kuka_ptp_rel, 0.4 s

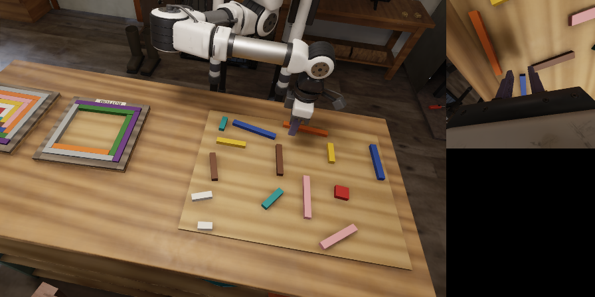R joints 40 101 -82 129 -76 89 4, 568 157 80, -1 0 -100, 100 -8 -1, 31. Torso joints 577. Base. Camera 1125 13 641, -61 -6 -79, -17 98 6

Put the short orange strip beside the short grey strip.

PTP_REL {A1 -9.00, A2 0.12, A3 -2.51, A4 4.25, A5 -1.80, A6 -2.92, A7 13.77}
